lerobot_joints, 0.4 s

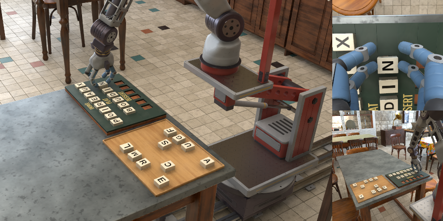R joints 14 36 116 -36 32 -163, 756 -197 46, -6 -31 -95, -100 1 6, 34, tips 18 -25 146, 18 25 146, -18 25 147, -18 -26 147. Torso joints 388. Base. Camera 1491 1342 936, -49 -70 -52, -83 55 4
{"j1.pos": 14.0, "j2.pos": 36.0, "j3.pos": 115.8, "j4.pos": -36.1, "j5.pos": 32.1, "j6.pos": -162.6, "grip.pos": 27, "thumb_x.pos": 18.4, "thumb_y.pos": -25.3, "thumb_z.pos": 146.4, "index_x.pos": 18.4, "index_y.pos": 25.0, "index_z.pos": 146.4, "middle_x.pos": -18.4, "middle_y.pos": 25.5, "middle_z.pos": 146.9, "ring_x.pos": -18.4, "ring_y.pos": -25.6, "ring_z.pos": 146.6, "t1.pos": 388.5, "forward.pos": 0.0, "left.pos": 0.0, "turn_left.pos": 0.0}

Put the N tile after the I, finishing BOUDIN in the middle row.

{"j1.pos": 12.0, "j2.pos": 36.0, "j3.pos": 119.1, "j4.pos": -49.3, "j5.pos": 29.4, "j6.pos": -147.0, "grip.pos": 28, "thumb_x.pos": 18.4, "thumb_y.pos": -25.5, "thumb_z.pos": 146.5, "index_x.pos": 18.4, "index_y.pos": 25.3, "index_z.pos": 146.5, "middle_x.pos": -18.4, "middle_y.pos": 21.5, "middle_z.pos": 146.4, "ring_x.pos": -18.4, "ring_y.pos": -21.9, "ring_z.pos": 145.6, "t1.pos": 388.5, "forward.pos": -0.1, "left.pos": 0.0, "turn_left.pos": 0.0}
